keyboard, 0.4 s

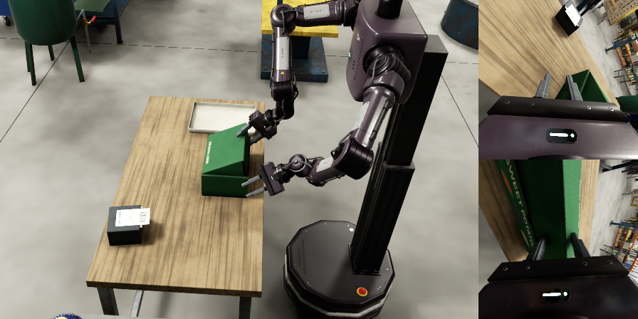R 62 1171 1514, -68 73 3, -73 -68 4, 51. L 70 1200 1255, -84 54 -3, -40 -59 70, 30. Base. Camera 1332, 2 65 76, 100 -3 0

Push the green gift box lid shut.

R> d7 f15 k1 l8 x1 L> a17 r18 s32 i12 q11 l2
